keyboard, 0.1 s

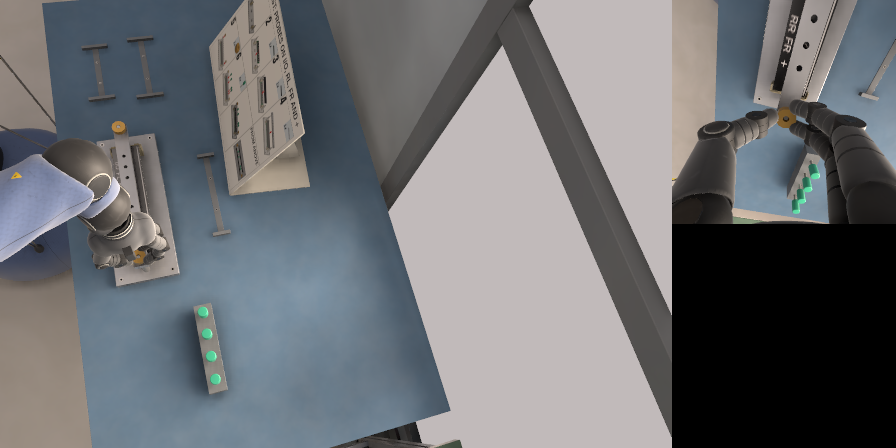R -233 1040 302, -1 100 0, 89 1 45, 13, tips 0 -19 175, 15 16 177, -15 18 177. Base. Camera 2002, 15 93 35, 99 -16 0

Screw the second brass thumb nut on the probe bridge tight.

> a1 w1 e10 x13
